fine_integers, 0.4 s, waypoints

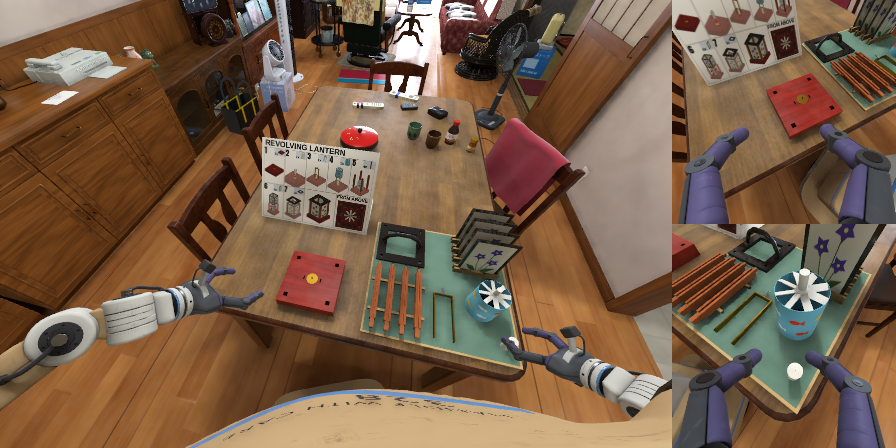R 200 -489 828, 68 16 -72, 19 -98 -4, 50, tips 0 -34 146, 0 33 147. L 400 164 931, 51 -53 -68, -72 -69 0, 83, tips 0 50 146, 0 -49 147. Base. Head -9 51. Camera 87 -13 1505, 62 -10 -78, -16 -99 0
19957,-48924,82847,-28031,-2440,-11290,5013,0,-3384,14587,0,3289,14669,40005,16413,93077,24099,-10214,10549,8311,0,5030,14615,0,-4941,14690,0,0,0,-1575,8909

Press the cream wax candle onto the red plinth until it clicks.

18059,-50708,80149,-29136,-2047,-10275,5068,0,-3369,14593,0,3326,14674,40028,16390,93079,24097,-10218,10553,8366,0,5095,14655,0,-5046,14690,-12,0,4,-1588,8918
